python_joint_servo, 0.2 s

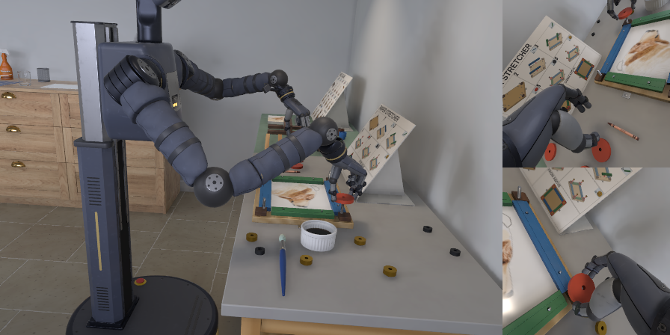R joints 43 22 -29 88 40 -78 -1, 632 -143 86, 0 0 -100, 87 50 0, 51, tips 15 14 124, 24 80 125, 7 80 125, -10 42 56, -22 42 51. L joints 38 66 -32 112 76 -67 -2, 511 300 153, 1 0 -100, -82 58 0, 45, tips 15 -17 124, 24 -77 126, 6 -77 125, -10 -40 66, -21 -39 59. Torso joints 619. Base. Camera 420 -1220 501, -5 95 -31, 100 6 4
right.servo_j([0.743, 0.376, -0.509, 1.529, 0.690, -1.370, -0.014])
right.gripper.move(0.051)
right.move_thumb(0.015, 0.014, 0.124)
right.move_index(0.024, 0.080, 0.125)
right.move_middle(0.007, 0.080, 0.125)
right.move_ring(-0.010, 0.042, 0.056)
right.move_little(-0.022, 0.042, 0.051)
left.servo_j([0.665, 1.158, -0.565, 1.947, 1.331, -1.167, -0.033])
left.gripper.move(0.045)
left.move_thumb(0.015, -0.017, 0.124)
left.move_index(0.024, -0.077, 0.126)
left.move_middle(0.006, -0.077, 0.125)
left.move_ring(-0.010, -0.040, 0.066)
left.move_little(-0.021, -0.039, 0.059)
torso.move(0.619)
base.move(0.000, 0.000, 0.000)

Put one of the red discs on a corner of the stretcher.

right.servo_j([0.737, 0.378, -0.508, 1.532, 0.690, -1.365, -0.015])
right.gripper.move(0.036)
right.move_thumb(0.016, 0.028, 0.122)
right.move_index(0.023, 0.073, 0.124)
right.move_middle(0.006, 0.073, 0.123)
right.move_ring(-0.010, 0.043, 0.056)
left.move_middle(0.007, -0.077, 0.125)
